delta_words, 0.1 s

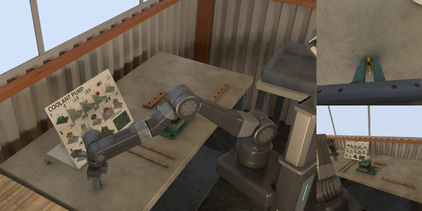R -230 1154 1153, 0 100 1, 14 0 99, 14. Base. Camera 1169, 1 55 83, 100 -1 0

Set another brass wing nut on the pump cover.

R right 3 up 12 away 5 tipaway 0 close 14 B500500500
